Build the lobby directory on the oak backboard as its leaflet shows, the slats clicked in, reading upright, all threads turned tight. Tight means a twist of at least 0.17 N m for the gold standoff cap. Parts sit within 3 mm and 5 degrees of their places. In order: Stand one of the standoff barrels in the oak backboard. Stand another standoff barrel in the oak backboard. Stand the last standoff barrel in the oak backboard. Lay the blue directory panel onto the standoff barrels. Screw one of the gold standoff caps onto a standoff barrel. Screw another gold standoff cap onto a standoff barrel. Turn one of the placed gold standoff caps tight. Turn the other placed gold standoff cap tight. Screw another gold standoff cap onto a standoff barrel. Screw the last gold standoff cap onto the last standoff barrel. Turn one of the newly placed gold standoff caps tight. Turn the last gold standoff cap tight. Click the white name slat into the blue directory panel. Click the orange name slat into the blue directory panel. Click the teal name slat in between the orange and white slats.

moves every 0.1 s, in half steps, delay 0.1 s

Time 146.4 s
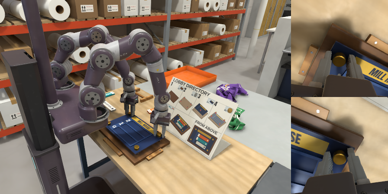C527 R520663456500600500600500492032e494541451 L480663506500600500594500465032e442546508

R498498500500392500500 L498498500500392500500
R498498500500392500500 L498500500498390500500
R496498500500392500500 L498500500498390500500
R498498500500390500500 L496498500500390500500
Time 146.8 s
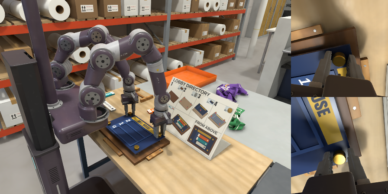C527 R520663456500600500573500568032e494541451 L480663506500600499589500546032e442546508

R498496500500390500500 L496498500500392500500
R498496500500398500500 L498498500500400500500
R498498500502436498500 L498498500500436500500
L498498500500478500500
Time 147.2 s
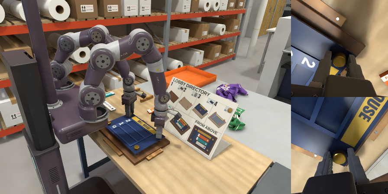C527 R520663456500600500505500600032e494540451 L480663506500600500533500594032e442546508

R498498500500498500500
R498498500500500500468 L498498500500500500468
hold
hold
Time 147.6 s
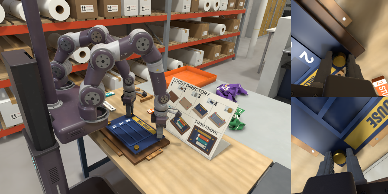C527 R520663456500600500501500600024e494540450 L480663506500600500529500596024e442546508

hold
R498498500500508500500 L498498500500508500500
R498498500500548500500 L498498500500546498500
R498498500500588500500 L498498500500588498500
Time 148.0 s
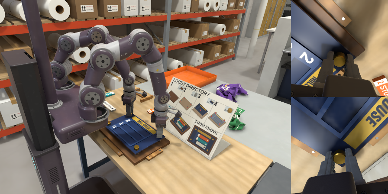C527 R520663456500600500516500599024e494541450 L480663506500600500543500590024e442546508

R498498500500606500500 L498498500500606500500
R498498500500610500500 L498498500502610500500
R498498500500610500500 L498498500502610498500
R498498500500610500500 L498498500500610498500
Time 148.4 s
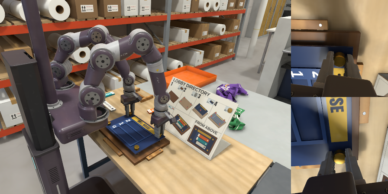C527 R520663456500600500583500555024e494541450 L480663506500600500595500530024e442546508

R498498502500608500500 L498498500500610498500
R498498502500608500500 L498498500502608498500
R498498502500610500500 L498498500502610498500
R498498502500610500500 L498498500500610498500
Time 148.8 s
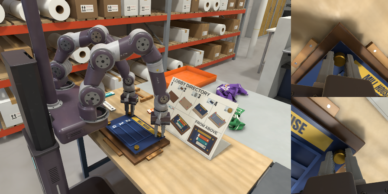C527 R520663456500600500597500476024e494541450 L480663506500600500586500450024e442546508

R498498502500610500500 L498498500500610500500
R498498502500610500500 L500498500500608498500
R498498500500610500500 L500498500500608498500
R498498500500608500500 L500498500500610498500
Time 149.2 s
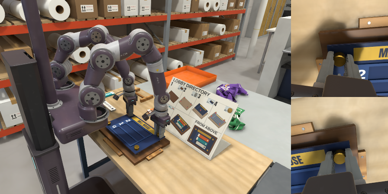C527 R520663456500600500547500412024e494541450 L479663506500600500521500402024e442546508

R498498500500610500500 L500498500500610498500
R498498500500610498500 L500498500500610498500
R500498500500608498500 L500498500502610498500
R498498500500608500500 L500498498502608498500
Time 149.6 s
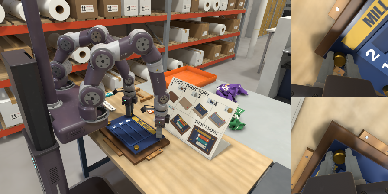C527 R520663456500600500466500406024e494541451 L479663506500600499441500419024e442546508

R498498500500610500500 L500498498502608498500
R498498500500610500500 L500498498502610498500
R498498500500610500500 L500498498502610498500
R498498500500610500500 L498498498500610498500
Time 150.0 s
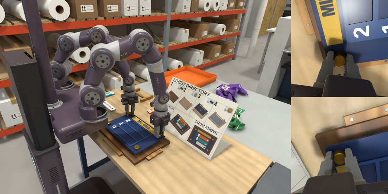C527 R520663456500600500408500462024e494541450 L480663506499600500401499489024e442546508

R498498500500608500500 L498498498500610498500
R498498500500608500500 L498498498500608498500
R498498500500610500500 L498498498500608498500
R498498500500610498500 L498498498500610498500
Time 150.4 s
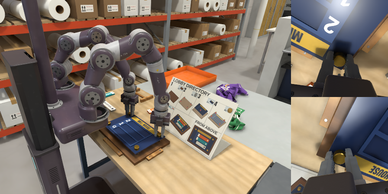C527 R520663456500600500410500543024e494541450 L480663506499600500425499566024e442546508

R498498500500608498500 L498498498500610498500
R498498500500600500500 L498498498500602498500
R498498500500564500500 L498498498500562498500
L498498498498520498500
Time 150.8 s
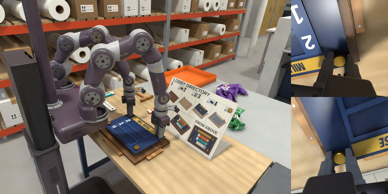C527 R520663456500600500457500590024e494541450 L480663506500600500484500599024e442546508

L498498498498504500500
hold
hold
R498498500500500500510 L498498498500498500510
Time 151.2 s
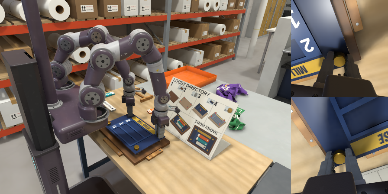C527 R520663456500600500458500591024e494541450 L480663506500600500486500599024e442546508

R498498500500500500508 L498498498500498500508
L496500500
hold
R496498500500492498500 L496498500498492498500
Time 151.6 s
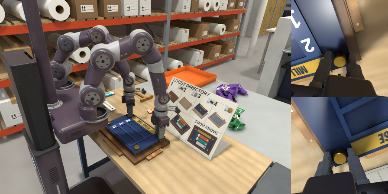C527 R520663456500600500458500591032e494541450 L480663506500600500485500599032e442546508

R496498500500454498500 L498498500498454498500
R496496500500412500500 L498498500500412500500
R498498500500394500500 L498498500500394502500
R500498500500392500500 L498498500500392502500
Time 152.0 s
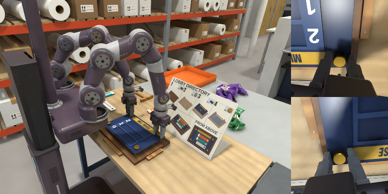C527 R520663456500600500417500555032e494541450 L480663506500600500436500577032e442546508

R498498500500390500500 L498498500500390500500
R496498500500390500500 L498498500500390500500
R496498500500390500500 L496498500498390500500
R498498500500392500500 L496498500498392500500
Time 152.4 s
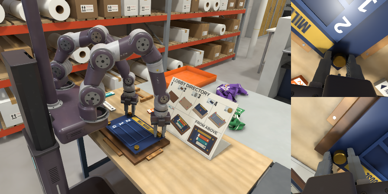C527 R520663456500600500403500475032e494541450 L480663506500600500400500504032e442546508

R498498500500390500500 L498500500500390500500
R498498500500392500500 L498500500500390500500
R498498500500392500500 L498498500498392500500
R496498500500390500500 L496498500498392500500
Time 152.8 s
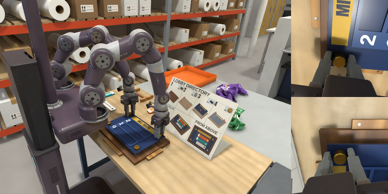C527 R520663456500600500453500412032e494541450 L480663506501600500430500428032e442546508

R496498500500390500500 L496498500500390500500
R498496500500390500500 L498498500500390502500
R498498500500390500500 L498498500498390500500
R498498500500392500500 L498498500498390500500
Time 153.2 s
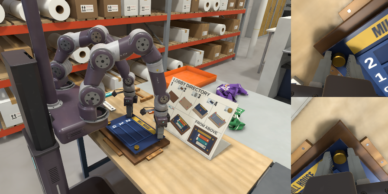C527 R520663456500600500534500406032e494541450 L480663506500600500506500400032e442546508

R498498500500390500500 L498498500498390500500
R498498500500390498500 L498498500500392500500
R496498500500392498500 L496498500500392500500
R496498500498390500500 L496498500498390500500
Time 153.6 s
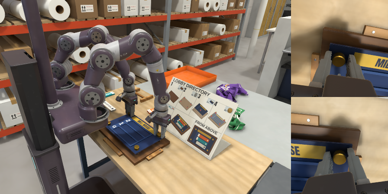C527 R520663456500600500592500462032e494541450 L480663506500600500578500437032e442546508

R498498500498390500500 L498498500498390500500
R498498500500392500500 L498500500500392500500
R498498500500392500500 L498500500500390500500
R498498500500390500500 L498498500498390500500
